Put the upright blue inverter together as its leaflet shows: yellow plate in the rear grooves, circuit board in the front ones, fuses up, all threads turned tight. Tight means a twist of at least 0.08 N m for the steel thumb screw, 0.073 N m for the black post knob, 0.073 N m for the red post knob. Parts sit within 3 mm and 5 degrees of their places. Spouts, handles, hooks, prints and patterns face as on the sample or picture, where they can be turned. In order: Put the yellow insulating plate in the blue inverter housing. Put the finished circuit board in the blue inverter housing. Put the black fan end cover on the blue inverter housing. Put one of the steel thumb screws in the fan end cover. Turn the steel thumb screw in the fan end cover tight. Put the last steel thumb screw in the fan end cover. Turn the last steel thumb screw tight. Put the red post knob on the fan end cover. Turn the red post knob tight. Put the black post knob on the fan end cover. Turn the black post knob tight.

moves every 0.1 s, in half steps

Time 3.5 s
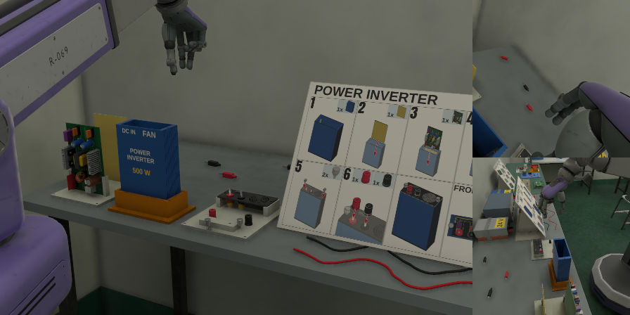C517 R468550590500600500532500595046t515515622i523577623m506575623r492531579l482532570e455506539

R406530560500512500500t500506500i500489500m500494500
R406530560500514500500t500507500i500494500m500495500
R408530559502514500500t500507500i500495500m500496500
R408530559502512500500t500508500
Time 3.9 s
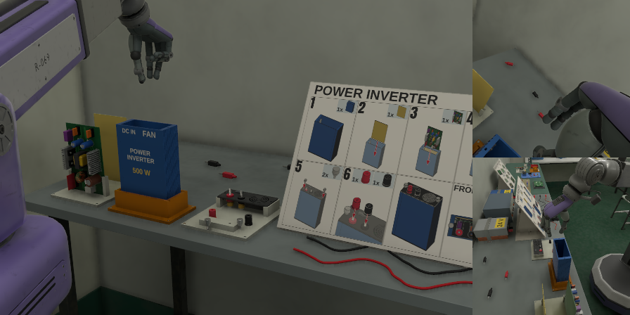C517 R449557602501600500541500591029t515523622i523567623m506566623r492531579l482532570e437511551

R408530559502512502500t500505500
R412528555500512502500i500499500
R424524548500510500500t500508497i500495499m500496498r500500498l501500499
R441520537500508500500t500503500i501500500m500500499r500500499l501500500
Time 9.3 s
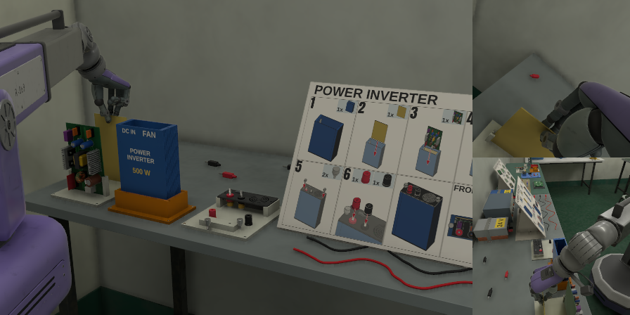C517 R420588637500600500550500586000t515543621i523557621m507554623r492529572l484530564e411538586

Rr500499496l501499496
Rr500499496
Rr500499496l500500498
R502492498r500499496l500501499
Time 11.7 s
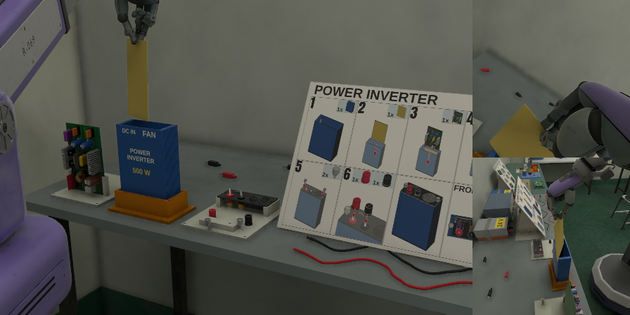C517 R447536599500600501565499576000t516543621i523558622m507553623r492529565l483531557e429494553

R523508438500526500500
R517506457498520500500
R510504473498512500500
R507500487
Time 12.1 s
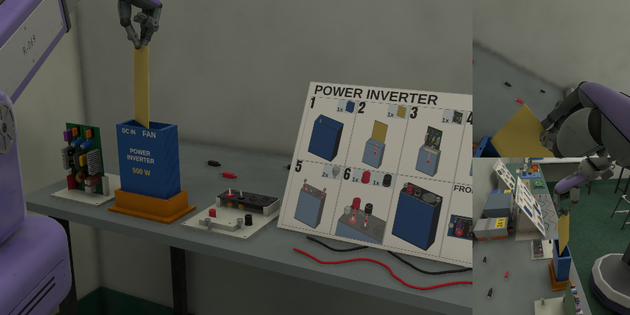C517 R449538591500600500574500567000t516543621i523558622m507553623r492529565l483531557e429495546

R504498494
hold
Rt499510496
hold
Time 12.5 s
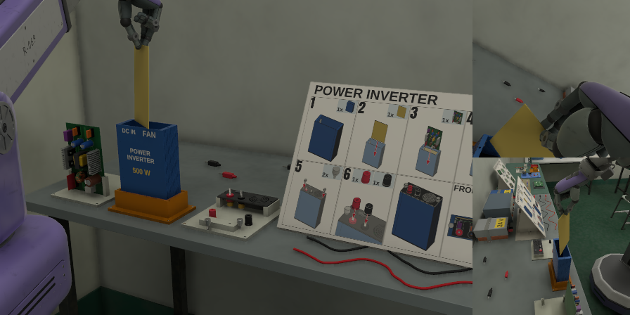C517 R450538591500600500574500567000t516543621i523558622m507553623r492529565l483531557e430495545

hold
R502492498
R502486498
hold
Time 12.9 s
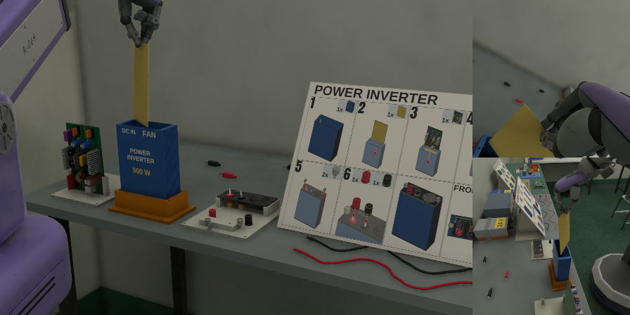C517 R450536591500600500574500567000t516543621i523558622m507553623r492529565l483531557e430494546

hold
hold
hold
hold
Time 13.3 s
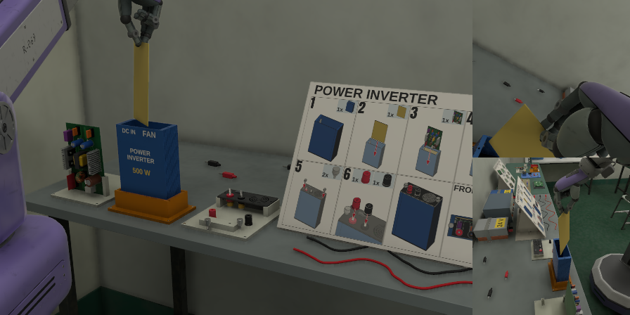C517 R450536591500600500574500567000t516543621i523558622m507553623r492529565l483531557e430494546

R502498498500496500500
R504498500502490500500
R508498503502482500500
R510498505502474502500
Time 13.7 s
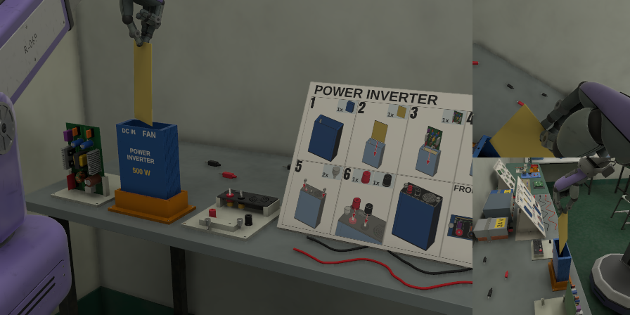C517 R450536592500600500568500573000t516543621i523558622m507553623r492529565l483531557e431494545

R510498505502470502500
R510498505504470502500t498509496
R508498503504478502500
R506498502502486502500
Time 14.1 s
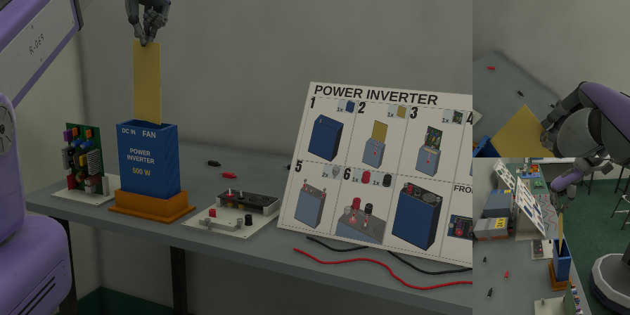C517 R452536593499600502554499584000t515543621i523558622m507553623r492529565l483531557e437495543

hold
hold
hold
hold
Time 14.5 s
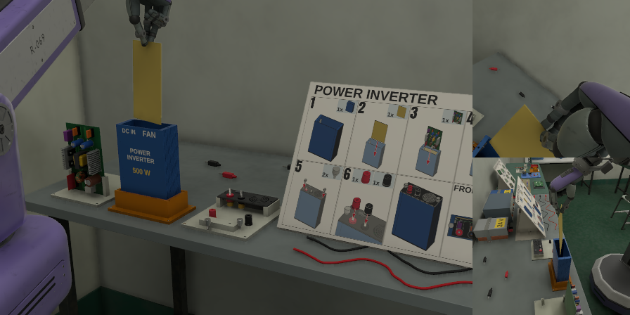C517 R452536593498600502552499585000t515543621i523558622m507553623r492529565l483531557e438495543

hold
hold
R502502498
R502506498
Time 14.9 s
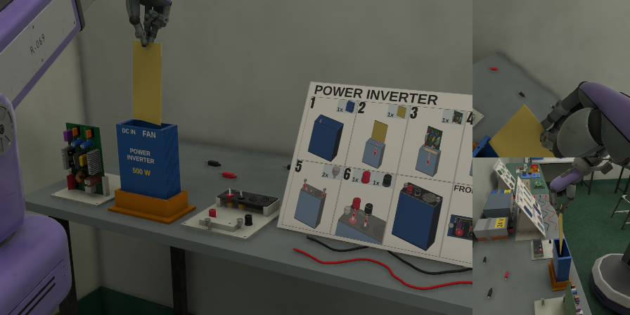C517 R452537593498600502552499585000t515543621i523558622m507553623r492529565l483531557e438495543

R502510498500502500500
R502508500500500500500
R502506502500496500500
R502504504500490500500
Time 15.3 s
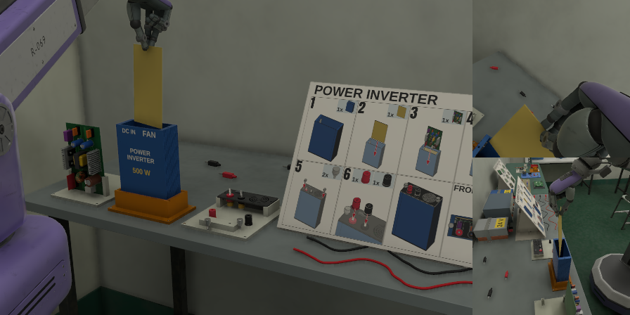C517 R452539594498600502551499586000t515543621i523558622m507553623r492529565l483531557e438496543

R505500508502484500500
R505498510502482500500
R505498510500482502500
R505498508500482502500
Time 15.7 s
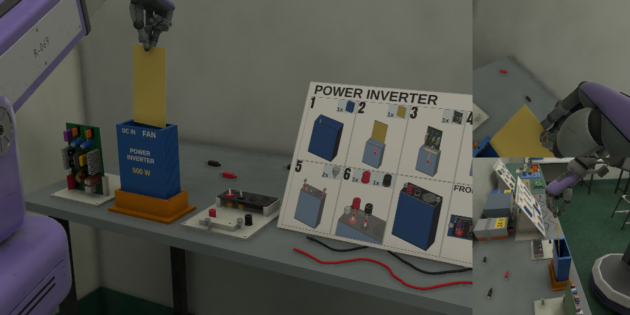C517 R453539596498600502540499592000t515543621i523558622m507553623r492529565l483531557e442497544

R507498508500482500500
R507498509500482500500
R505498510500482500500
R505500508502484500500
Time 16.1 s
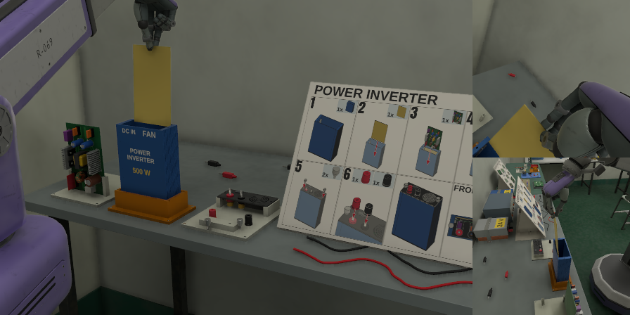C517 R454539598498600502528499596000t515543621i523558622m507553623r492529565l483531557e446497546

R504502504502488500500
R504506502
R502508500
R502510498
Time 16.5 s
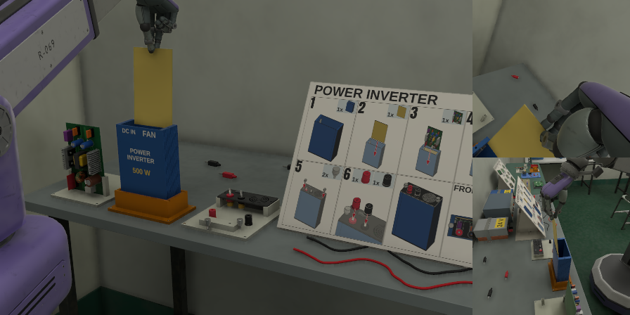C517 R454541599498600502525499597000t515543621i523558622m507553623r492529565l483531557e447498547

R500510498
R500510496
R500510496
R502508496
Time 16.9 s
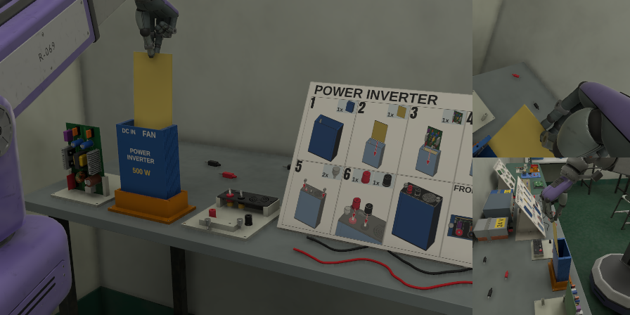C517 R454544599498600502525499597000t515543621i523558622m507553623r492529565l483531557e447500546

R502506498
hold
R500500498
Rt500509496i500496499
hold
R502498498
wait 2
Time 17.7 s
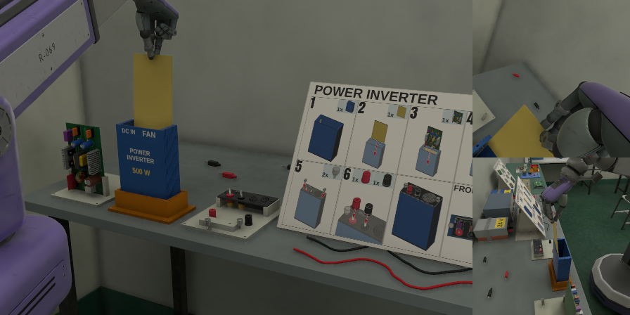C517 R454544599498600502525499597000t516542621i523557622m507552623r492529565l483531557e447501546

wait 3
R500502496
R500506494
R497514492
R497522490
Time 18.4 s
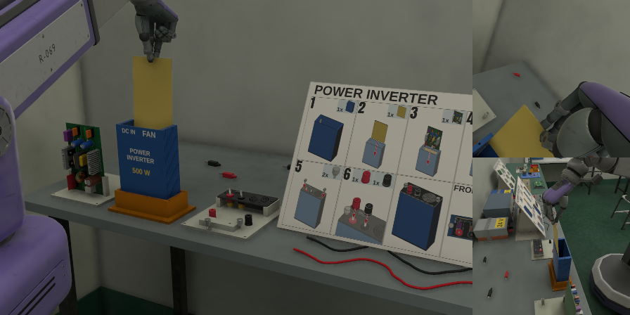C517 R454546598498600502525498597000t516542621i523557622m507552623r492529565l483531557e447502545

R495532486
R495540486
R495544488
R497548490
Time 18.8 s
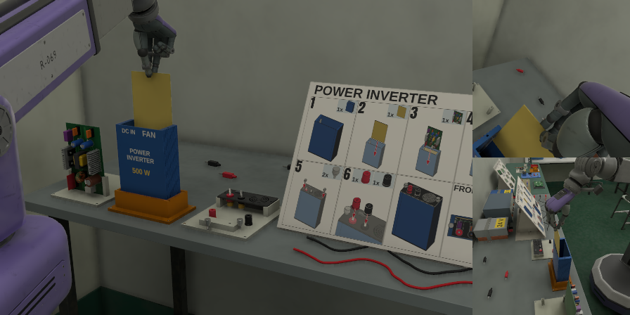C517 R453555596498600502525498597000t516542621i523557622m507552623r492529565l483531557e446509543

R497552492
R500554496
R500558498
R502558498
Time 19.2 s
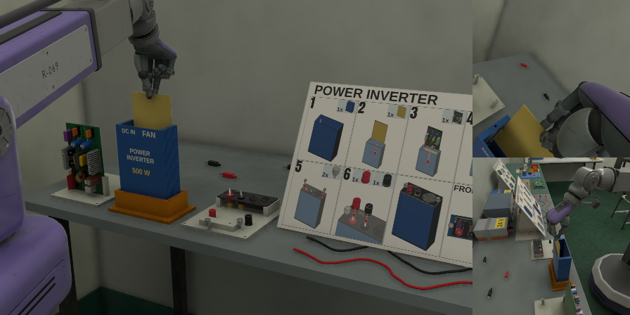C517 R452567596498600502525499597000t516542621i523557622m507552623r492529565l483531557e445519542

R502554496
R502548496
R500538498
R500530498
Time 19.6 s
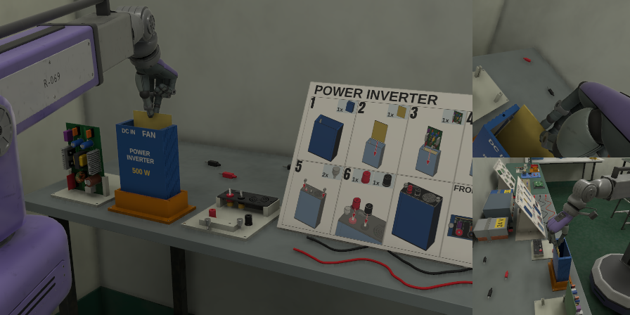C517 R452576595498600502525499597000t516542621i523557622m507552623r492529565l483531557e445528542

R500518498
R502510498t500508497i499498499m499494497
R502504498t500503499i500499500m499498499r500500499l500501500
Rt500499500i500501500m500501500r500500501l500500501
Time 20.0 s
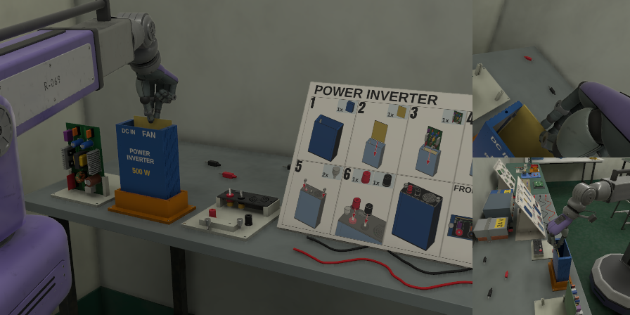C517 R452578595498600502525498597000t516542621i523558622m507553623r492529564l483531557e445530542

Rr500500501l500499500
Rt500499500i500501500r500500499l500499500
Rt500499500i500501500m500501500r500500499
Rt500497499i500503500m500503499
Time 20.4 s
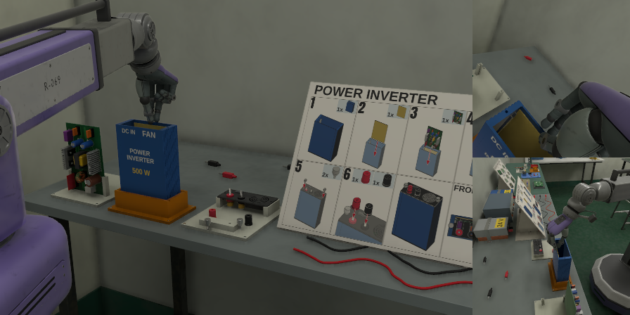C517 R453578595498600502525498597002t516540622i523559622m507554623r492528565l482530557e445530542

Rt500495500i500504501m500505500r500500503l501500502
Rt499495500i500505501m500507500l500500505
Ri500504501m499505500r499502509l500501510
hold
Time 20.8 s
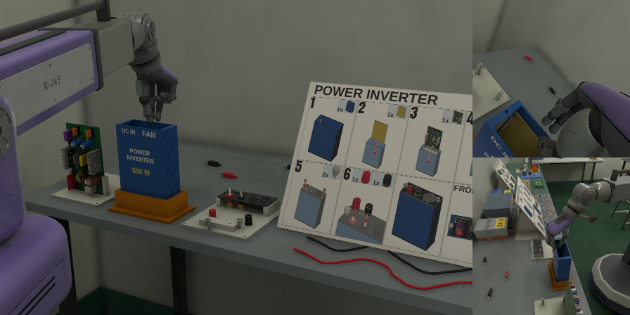C517 R453578595498600502525498597013t515535621i523565623m507561623r492529572l482530564e445530542

Rt500499500r500501505l500501505
Ri500499500r500501503l500501502
Rt500499501i500498500r500501503l500501502
Ri500497500l500501502
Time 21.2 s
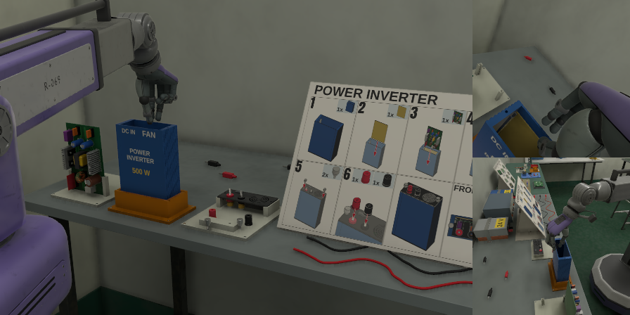C517 R453578595498600502525498597014t515534622i523564623m506562623r492531577l482531567e445530542

Rl500501504
R500492498t500497500i500502500m500504500
R500478498
R492468501t500497500
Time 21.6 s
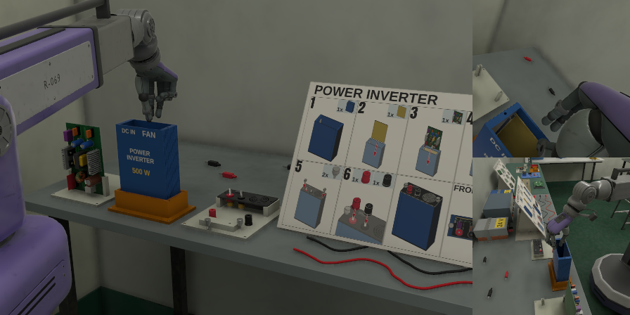C517 R452576595498600502525499597019t515531622i523565623m506565623r492531578l482532570e445529542

R475464510498504500500
R448474522498510500500
R422492534498514498500
R409506541500516498500
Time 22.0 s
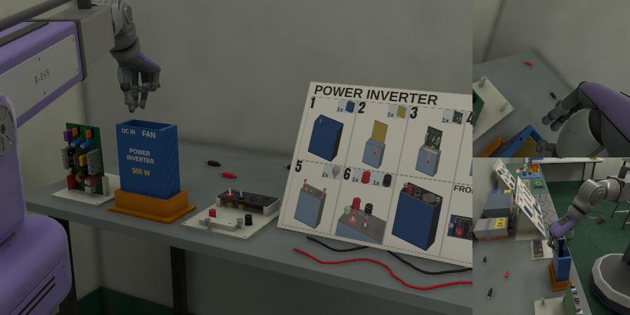C517 R441573601498600501532500595020t515530622i523565623m506565623r492531578l482532570e436525547

R403510544500518498500
R401510544500518498500
R401508544498518500500
R409512541498518500500
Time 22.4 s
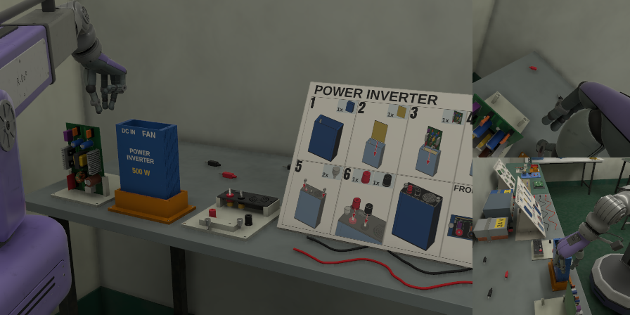C517 R421575610499600500544500590020t515530622i523565623m506565623r492531578l482532570e416527557

R419518537500516500500
R438528527500512498500
R461538515
R481544508500502500500
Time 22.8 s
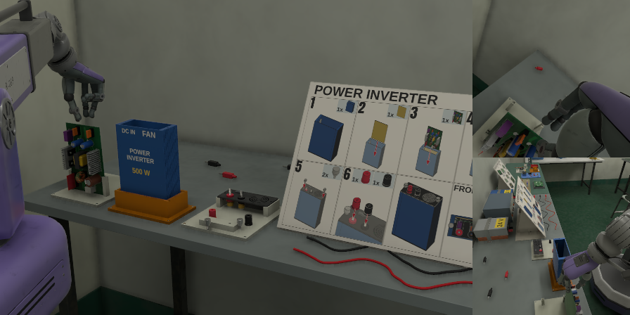C517 R409582615501600499550500587020t515530622i523565623m506565623r492531578l482532570e402531564

R494542500
R500534498
R502522498
R502512498
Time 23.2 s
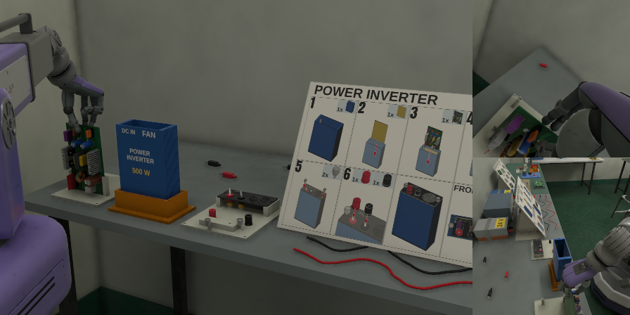C517 R409588616500600500550500587020t515530622i523565623m506565623r492531578l482532570e401538565

hold
hold
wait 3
Rt500505500i500495499m500497500
Rt500506500i500493499m500495500
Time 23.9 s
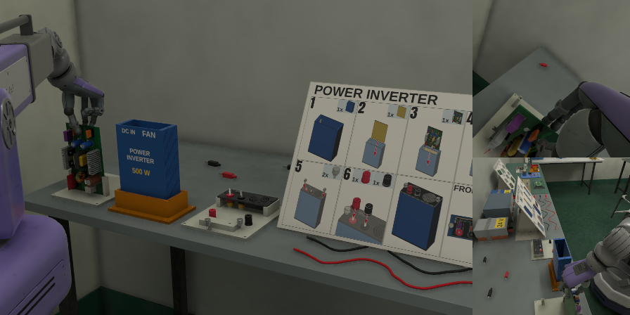C517 R409589615500600500550500587015t515532622i523562623m506564623r492531578l482532570e401538565

Rt500506500
Rt500505500m500495500
Rt500505500i500497499m500495500
Rt500505500i500496499m500495500
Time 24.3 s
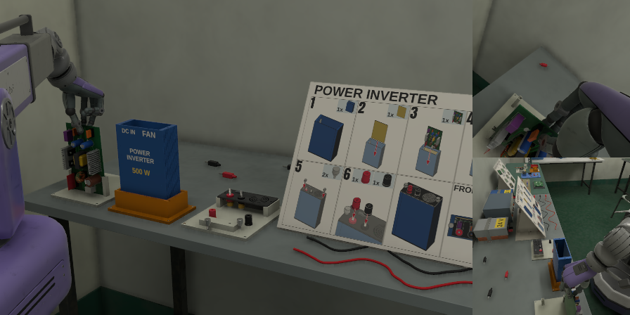C517 R409589616500600500550500587003t515539622i523558622m506558623r492531578l482532570e401538565

Rt500505499i500502500m500495500
Rt500502499i500505501m500499499
Rt501509496i499500500m499495497r500499497l501500499
Rt502517491i499493498m499490494r500499496l501499496
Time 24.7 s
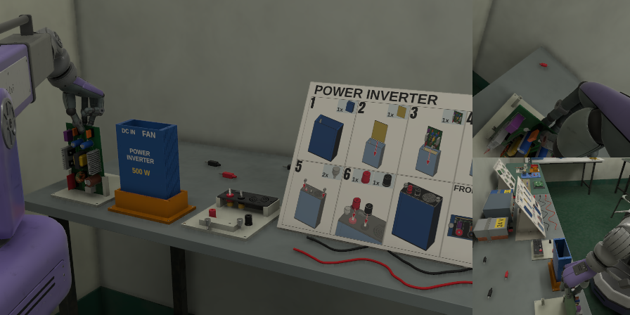C517 R409589615500600499550500587000t515544621i523559622m506557623r492531577l482532569e401538565

Rt503523487i498489497m499487493r500499496l502499496
Rt503521488m499487493r500499496l502499496
Rt503520489m499486493r500499496l502500496
Rr500499496l501499496
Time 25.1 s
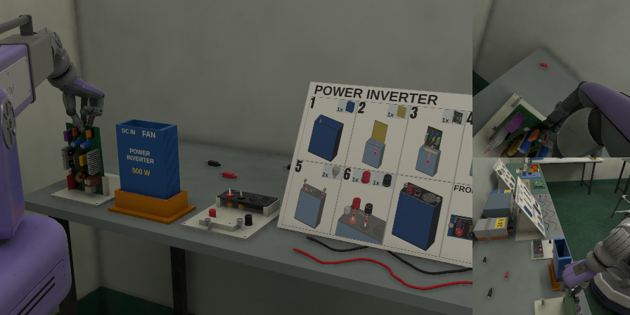C517 R409589615500600500550500587000t516545620i522557622m509556622r492530573l484531563e401539565

Rr500499496l501499496
Rr500499496l500500497
Rr500499496l500500498
Rr500499496l500500498
R502492496r500499496l500501498
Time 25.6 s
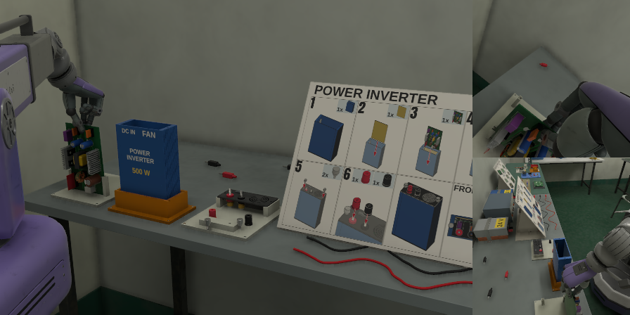C517 R409589615500600500550500587000t516545620i522557622m510556622r492528567l483530559e401539565

R502484496
R502472496
R502458496r500501498l501500500
R502444496
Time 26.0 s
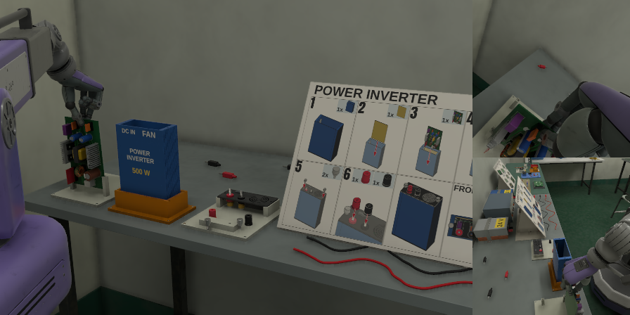C517 R409584615500600500550500587000t516545620i522557622m510556622r492528565l483531557e401535564

R502430498
R502424496m496486493r499501498
R504420494
R507416489
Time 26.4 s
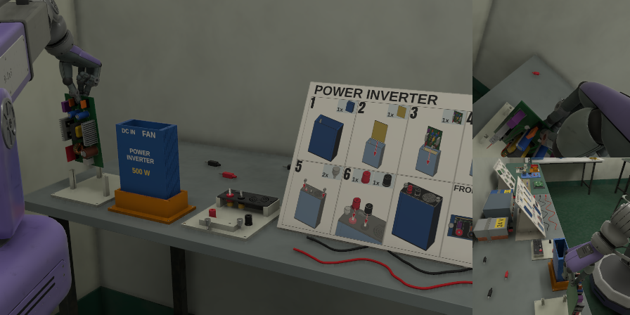C517 R409569614500600500550500587000t517544620i522557622m509555622r492529565l483531557e401523564

R513408485
R517400481500498500500
R520396476
R528402472500500500500
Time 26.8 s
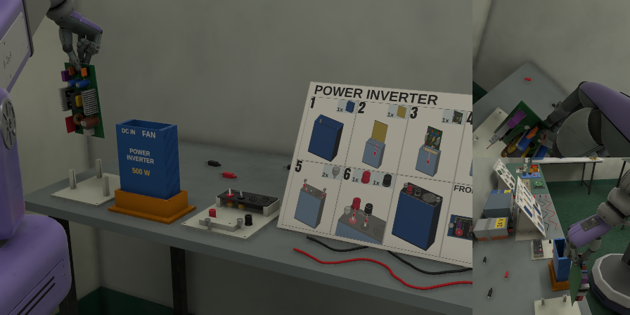C517 R412550611500600500549500587000t517544620i522557622m509555622r492529565l483531557e404507561

R536410467500504500500
R543428462500506500500
R551446460498506500500
R561468457498508500500
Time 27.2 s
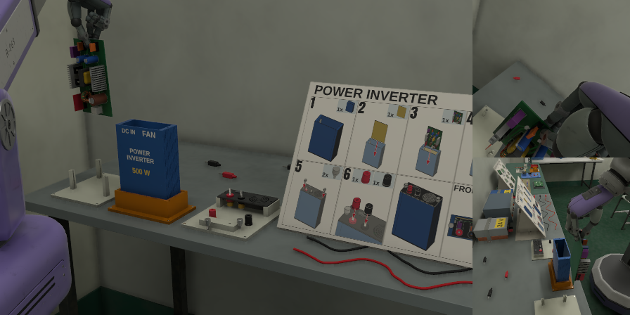C517 R421537604500600499552501585000t517544620i522557622m509555622r492529565l483531557e410495555

R570484452500512500500
R576496450500512500500
R578502448500512500500
R574504452500512500500
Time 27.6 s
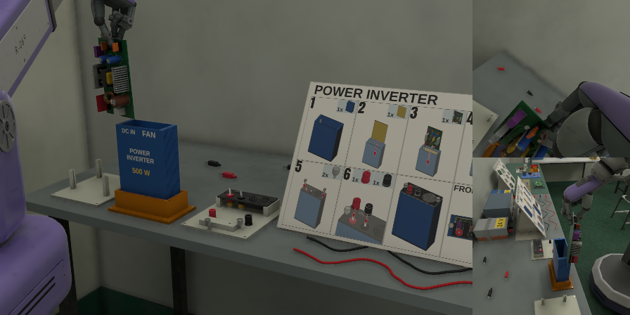C517 R436537594500600500559500581000t517544620i522557622m509555622r492529565l483531557e421495547

R565502457500512500500
R553500466500510500500
R542500471500508498500
R528500480t500520490i500492498m496487493r500500498
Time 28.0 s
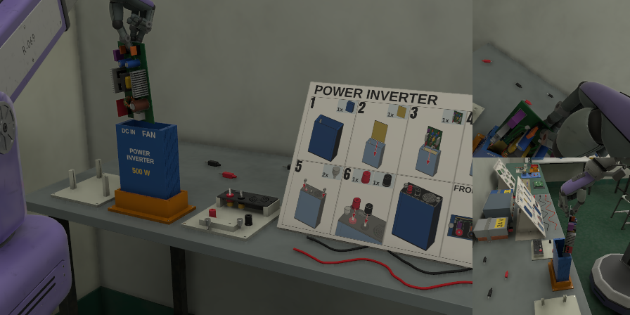C517 R446539588500600500564500577000t517544621i522557622m509555622r492529565l483531557e428496541

R519498486500502500500
hold
Rt501520489i499494498m499489494
hold
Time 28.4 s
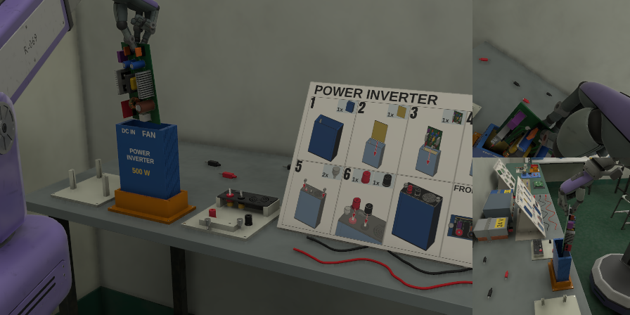C517 R448539587500600500565500576000t516544621i523557622m506555622r492529564l483531557e430496539

hold
hold
hold
hold
